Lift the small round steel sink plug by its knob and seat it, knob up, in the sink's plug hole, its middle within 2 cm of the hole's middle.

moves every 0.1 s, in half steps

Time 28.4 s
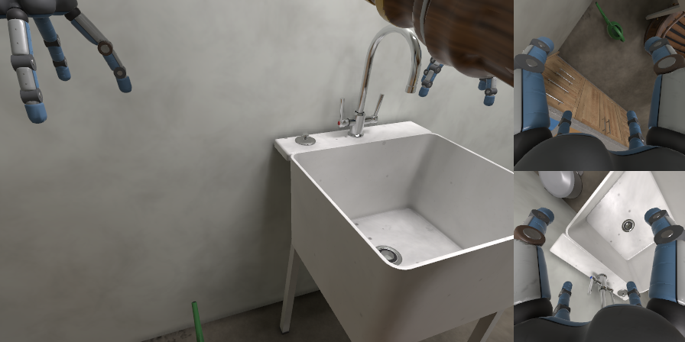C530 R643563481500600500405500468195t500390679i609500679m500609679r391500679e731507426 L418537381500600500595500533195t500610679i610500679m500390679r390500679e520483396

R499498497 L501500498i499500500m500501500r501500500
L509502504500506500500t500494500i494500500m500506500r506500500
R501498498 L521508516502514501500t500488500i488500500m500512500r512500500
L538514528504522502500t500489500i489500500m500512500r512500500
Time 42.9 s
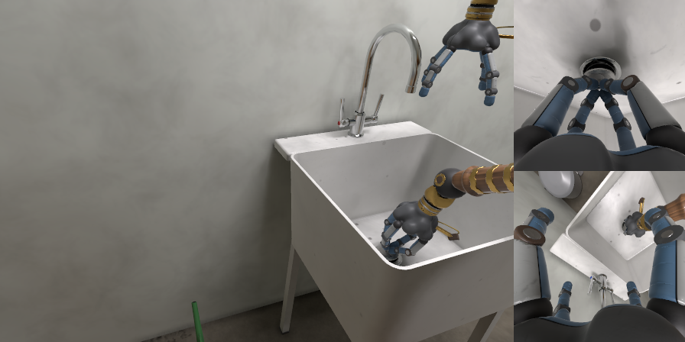C530 R643563481500600500405500468195t500390679i609500679m500609679r391500679e730507426 L609678441469594515529524407008t500514677i514499678m498486677r487500677e645549347

L498504499
L498508499
L499498497
L496496498
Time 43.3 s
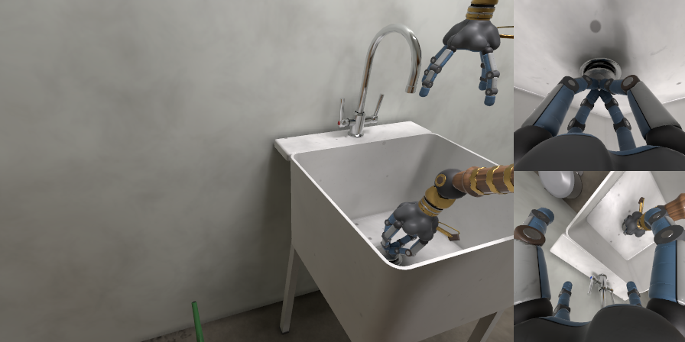C530 R644563481500600500405500468195t500390679i609500679m500609679r391500679e730507426 L609678441469594515529525407008t500514677i515499678m499486677r487499677e644550347

hold
hold
hold
hold
hold
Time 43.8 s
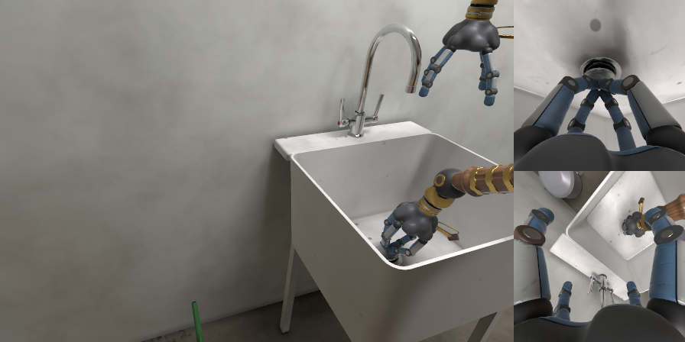C530 R643563481500600500405500468195t500390679i609500679m500609679r391500679e730507426 L609678441469594515529524407008t500514677i515499678m499486677r487499677e644550347

L499500497
L499502497
L500504496
L500506496
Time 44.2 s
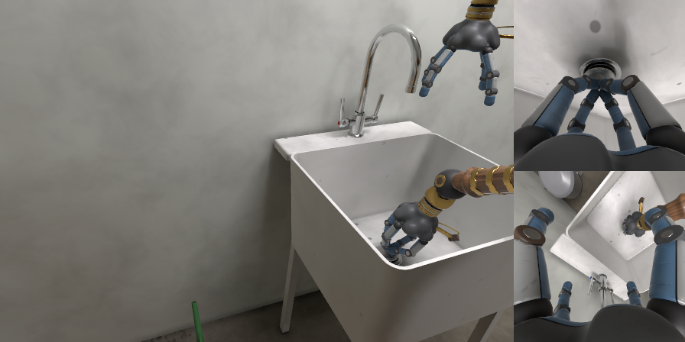C530 R643563481500600500405500468195t500390679i609500679m500609679r391500679e730507426 L609679441469594515529525407008t500514677i515500679m499486677r487499677e644550347

L499508497
L499508497
Lt499491495i484499491
L496506498
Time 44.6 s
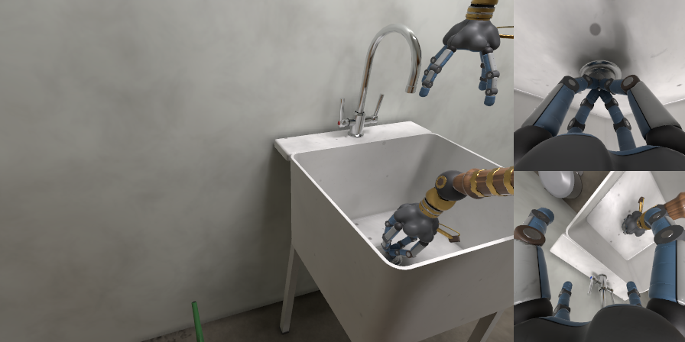C530 R643563481500600500405500468195t500390679i609500679m500609679r391500679e730507426 L609680441469594515529525407008t500514678i515500679m499487677r487499677e644551347

hold
hold
L497502497t499494496i489499494m501509494r510499494
L497500497t500499499i497500499m500502499r502500499
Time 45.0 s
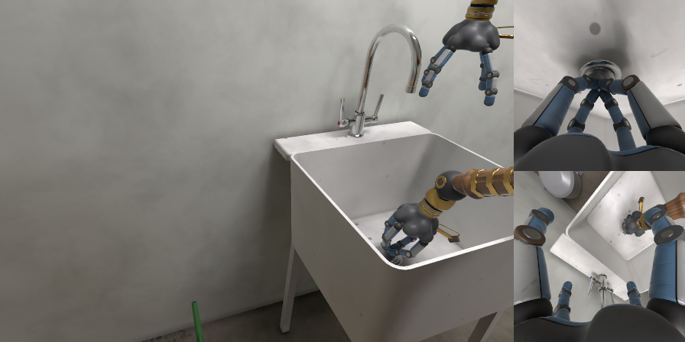C530 R643563481500600500405500468195t500390679i609500679m500609679r391500679e730507426 L609680441469594515529525407008t500514677i515500679m499486677r487499677e644551347

L499498497t500501500i501500500m500499500r499500500
L499494497t500502500i501500500m500499500r498501500
Lt500502500i502500499m500498500r498500500
L498492499t500503500i503500500m500497500r497500500
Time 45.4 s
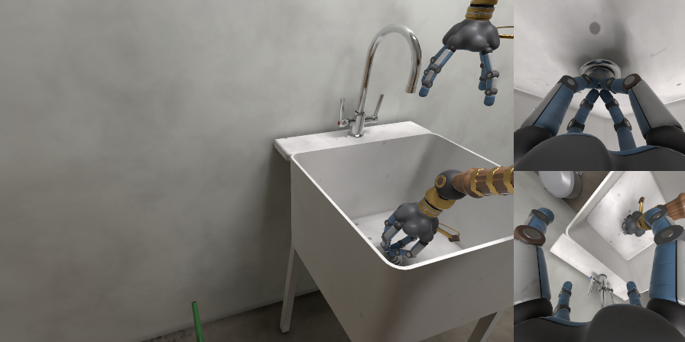C530 R643563481500600500405500468195t500390679i609500679m500609679r391500679e730507426 L609679441469594515529524407012t500517677i517500679m499485677r485499677e645550347

L498486499t500507501i508500500m500492501r492500501
L499478497499500497500t500513501i513500500m501486501r486501501
L494466498497502492500t500517501i517500500m501482501r482501501
L483452499493500486500t500516500i517500500m501482501r482501501e501438538
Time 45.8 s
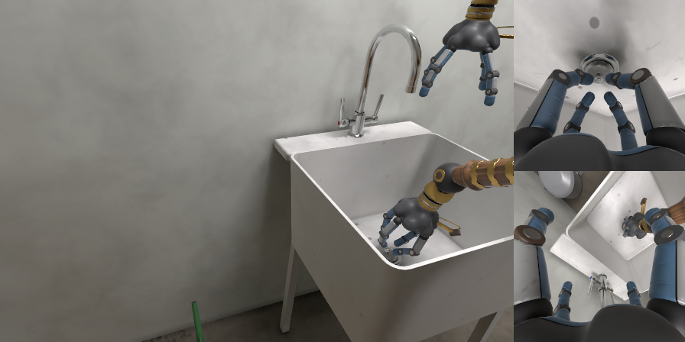C530 R644563481500600500405500468195t500390679i609500679m500609679r391500679e730507426 L608673441473595514529522407043t500532679i531500679m500470678r470500678e646546348

L466442498492500483500e495424552
L448434499490500483500t500505500i506500500e486422557
L434434497489500484500e475428563
L425438496489498484500e464432567
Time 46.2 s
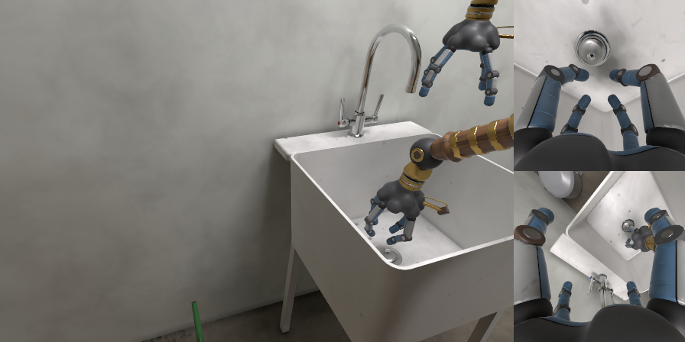C530 R643563481500600500405500468195t500390679i609500679m500609679r391500679e730507426 L597660440485599508531512406059t500539679i540500679m500460678r461500679e644528359

L427446497492498483500r499500500
L434456497492500483500
L446466498490500483500e460484546
L460476498491500485500e469506532
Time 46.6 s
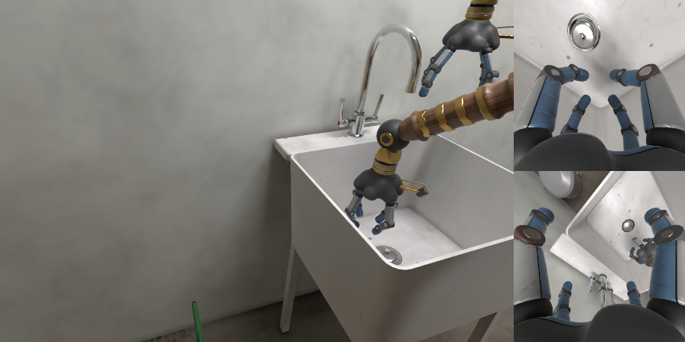C530 R643563481500600500405500468195t500390679i609500679m500609679r391500679e730507426 L585651440498600502532502405060t500540679i540500679m500460678r460500679e636518370

L477486499495500491500e478510521
Le490510509
hold
hold
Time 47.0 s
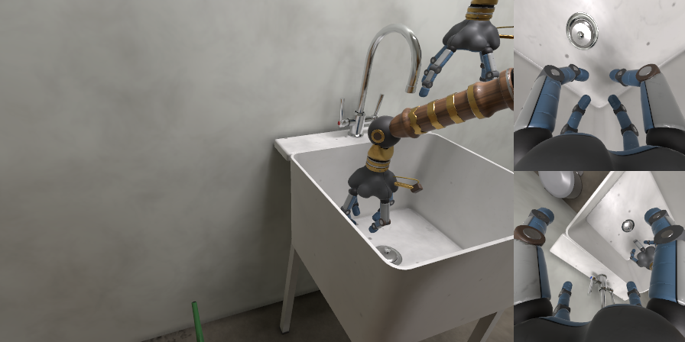C530 R643563481500600500405500468195t500390679i609500679m500609679r391500679e731507426 L583650440500600500532500405060t500540679i540500679m500460678r460500679e634519372

L501498498
hold
hold
L501500498
hold
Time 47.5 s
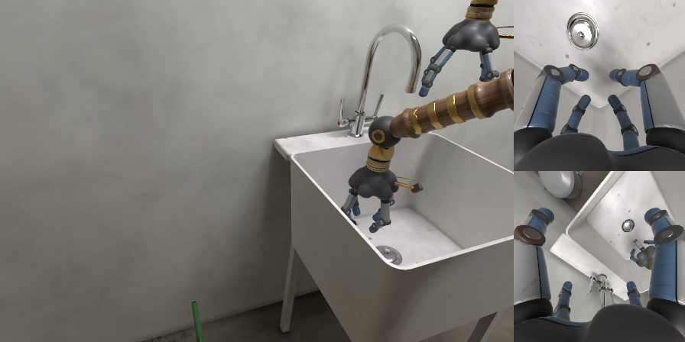C530 R643563481500600500405500468195t500390679i609500679m500609679r391500679e730507426 L583651440500600500532500405060t500540679i540500679m500460678r460500679e634519372

hold
hold
hold
hold
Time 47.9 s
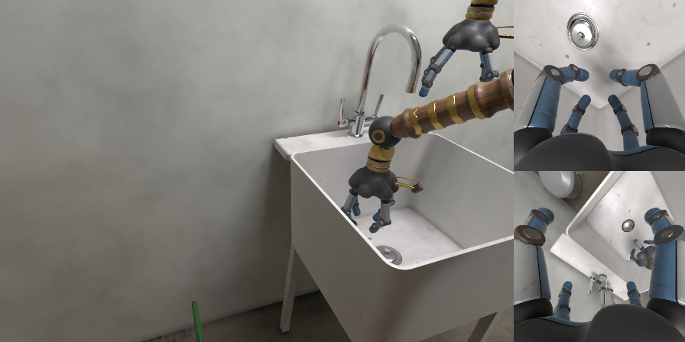C530 R643563481500600500405500468195t500390679i609500679m500609679r391500679e730507426 L583651440500600500532500405060t500540679i540500679m500460678r460500679e634519372

hold
hold
hold
hold
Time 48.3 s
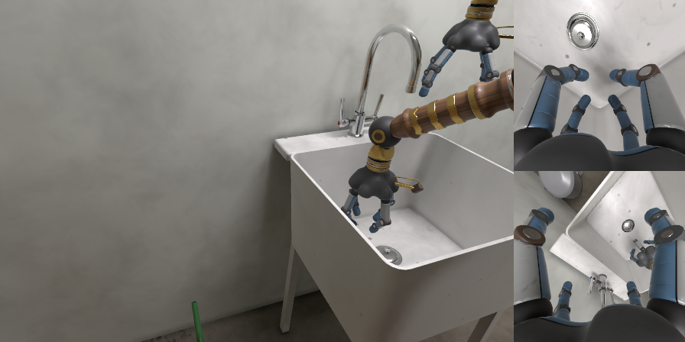C530 R643563481500600500405500468195t500390679i609500679m500609679r391500679e730507426 L583651440500600500532500405060t500540679i540500679m500460678r460500679e634519372

done
